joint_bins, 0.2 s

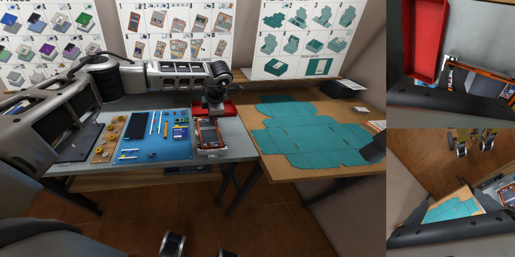R joints 121 69 -86 126 -60 109 -117, 295 -260 246, 0 0 -100, 0 100 0, 110. L joints 88 16 -95 77 -106 80 -7, 555 59 45, 28 6 -96, -90 -33 -28, 9. Torso joints 356. Base. Head 15 45. Camera 119 21 408, 68 18 -71, 26 -97 0

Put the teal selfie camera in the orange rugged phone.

128 128 128 128 128 128 128 255 128 128 128 128 128 128 128 19 128 128 128 128 128 128
